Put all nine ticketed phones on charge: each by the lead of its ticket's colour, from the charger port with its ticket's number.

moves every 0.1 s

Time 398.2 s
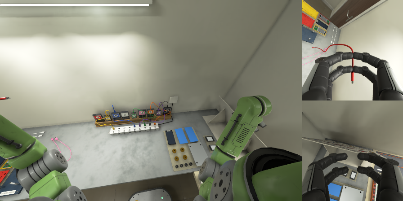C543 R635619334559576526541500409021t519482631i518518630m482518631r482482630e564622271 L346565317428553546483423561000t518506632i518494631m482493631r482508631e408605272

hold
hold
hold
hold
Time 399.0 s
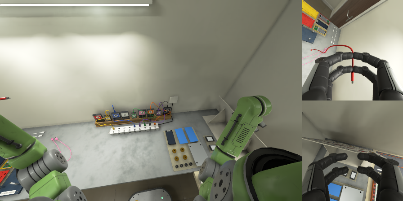C543 R635619334559576526541500409021t519482631i518518630m482518631r482482630e564622271 L346565317428553546483423561000t518506632i518494631m482493631r482508631e408605272

hold
hold
hold
hold
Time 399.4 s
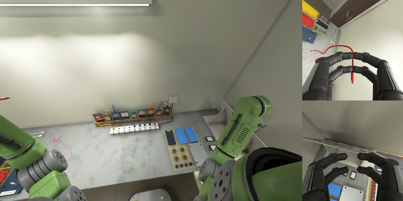C543 R635619334559576526541500409021t519482631i518518630m482518631r482482630e564622271 L346565317428553546483423561000t518506632i518494631m482493631r482508631e408605272

hold
hold
hold
hold
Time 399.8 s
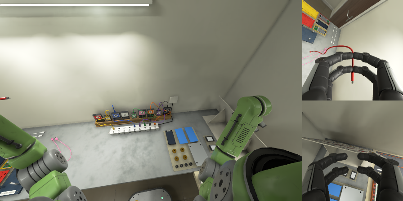C543 R635619334559576526541500409021t519482631i518518630m482518631r482482630e564622271 L346565317428553546483423561000t518506632i518494631m482493631r482508631e408605272

hold
hold
hold
hold
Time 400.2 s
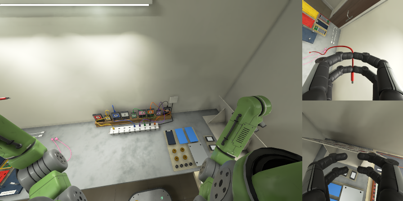C543 R635619334559576526541500409021t519482631i518518630m482518631r482482630e564622271 L346565317428553546483423561000t518506632i518494631m482493631r482508631e408605272

hold
hold
hold
hold
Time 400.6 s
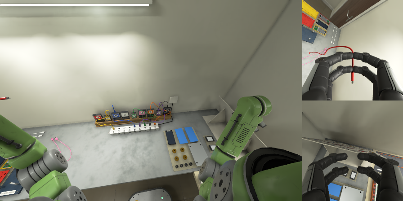C543 R635619334559576526541500409021t519482631i518518630m482518631r482482630e564622271 L346565317428553546483423561000t518506632i518494631m482493631r482508631e408605272

hold
hold
hold
hold
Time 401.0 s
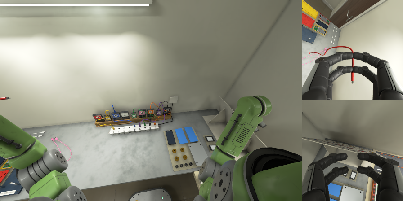C543 R635619334559576526541500409021t519482631i518518630m482518631r482482630e564622271 L346565317428553546483423561000t518506632i518494631m482493631r482508631e408605272

hold
hold
hold
hold
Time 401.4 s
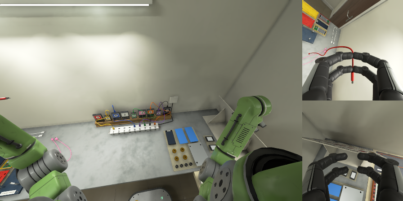C543 R635619334559576526541500409021t519482631i518518630m482518631r482482630e564622271 L346565317428553546483423561000t518506632i518494631m482493631r482508631e408605272

hold
hold
hold
hold
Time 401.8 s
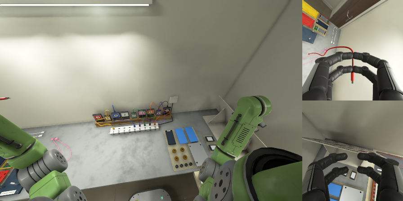C543 R635619334559576526541500409021t519482631i518518630m482518631r482482630e564622271 L346565317428553546483423561000t518506632i518494631m482493631r482508631e408605272

hold
hold
hold
hold
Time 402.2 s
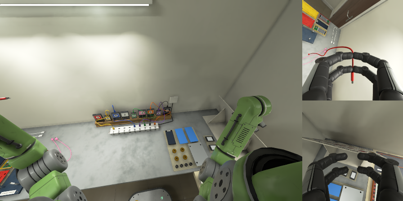C543 R635619334559576526541500409021t519482631i518518630m482518631r482482630e564622271 L346565317428553546483423561000t518506632i518494631m482493631r482508631e408605272

hold
hold
hold
hold
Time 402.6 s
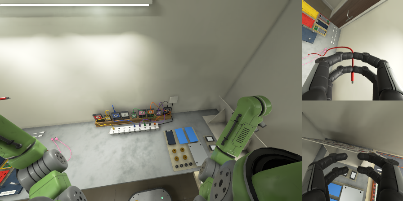C543 R635619334559576526541500409021t519482631i518518630m482518631r482482630e564622271 L346565317428553546483423561000t518506632i518494631m482493631r482508631e408605272

hold
R494501499501496502500t500495500i500505500m500505500r500495500 L511501499501501500500
R486502500501490503500 L524502500502502500500
R478505501501483505500i500504500 L539503501503503499500
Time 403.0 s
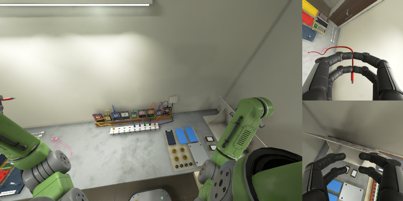C543 R631619334554578532549502413029t519477631i518522630m482522631r482478630e563622269 L352566317429552548484422560000t518506632i518494631m482493631r482508631e410606272

R472508502502478507500t500499500 L551504502504504498500t500483486i500523482m500523483r500477483
R467510504503474508500e495502490 L560506503505506498500t500481484i500526478m500526479r500474479e539511490
R465512507504471508500e492505485 L564507504506507497500t500479481i500529474m500528475r500471475e544510483
R465513510505470508500 L566507505506508495500t500477478i500532470m500531471r500469471
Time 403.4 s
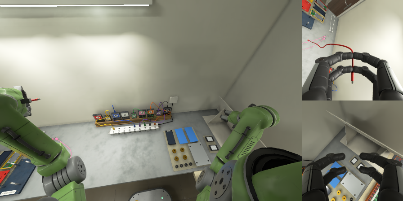C543 R616625337530580551577511437030t519477631i518523630m482523631r482477631e559625263 L376569319435550557486418555000t518505632i518494631m482493631r482508631e425612268

R466513511505470508500 L567506504505509494500t500475476i500534466m500533467r500467467
R465513511506470508500 L566507504504510494500t500474474i500535464m500534465r500466465
R464513511507470508500 L565505503504510493500
R463514510508470508500 L565506501503510492500
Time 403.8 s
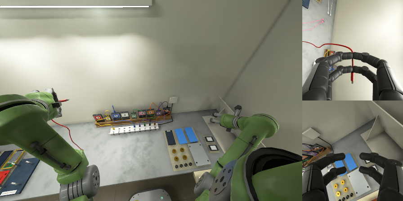C543 R603629342502578563593522469030t519477631i518523630m482523631r482477631e557626259 L400571321445550567486416552000t518505632i518494631m482493631r482508631e440615263

R461513508509471508500 L566507498502510492500
R460513506510471508500e499509497 L565512495501510491500r500465465
R458513504511471509500 L562518493499510490500
R456513503512472509500 L558527492497509488500
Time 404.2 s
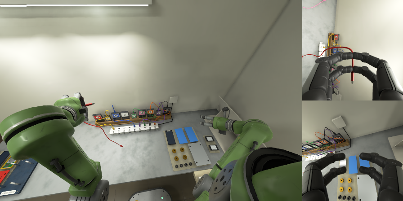C543 R583634345463566566592535517030t519477631i518523630m482523631r482477631e556628258 L430577320463556574483417553000t518504632i518493631m482493631r482508631e450616254

R454513501513472509500 L554534492495508487500
R451514499513473509500 L546544494491506487500m500535465
R449515498513473509500 L536551497487503488500
R448515497514474510500 L520558505482501491500
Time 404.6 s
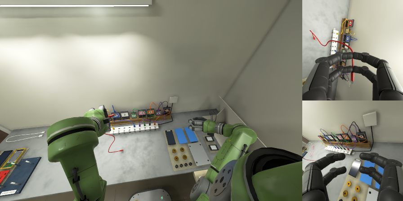C543 R565639345437550559577538551030t519477631i518523630m482523631r482477631e554631256 L446593318476568570474426563000t518504632i518494631m482493631r482508631e452619241

R447515496515474510500 L505561514479500494500e497501495
R445516496516474510500 L497561522478502496500
R444517496516475510500 L498559528478504496500
R443517496516475511500 L509555531477508496500
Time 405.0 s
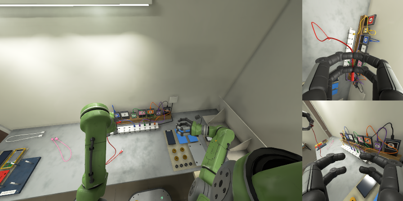C543 R540645343411527537544531584030t519477631i518523630m482523631r482477631e552634256 L448621327484589543472455585000t518504632i518493631m482493631r482508631e451618243

R442517496516475511500 L520552532477512495500
R442516497517476511500 L528550528476514494500
R444516498517477510500 L530547522476514493500
R450514499515479509500 L530540514479511494500
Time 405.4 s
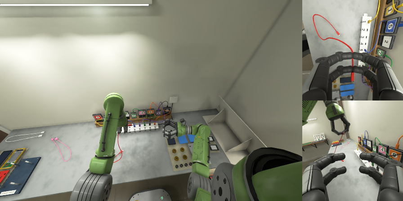C543 R516651341401507509510513599030t519477631i518523630m482523631r482477631e552638261 L459642337497599511487489599000t518504632i518493631m482493631r482508631e453612258

R458512500513483507500 L527532507484509496500
R468509500510488505500 L522524502492505498500
R477506500507492504500 L516516500498502499500
R488502499 L509508499t500476476i500534466m500534467r500466467
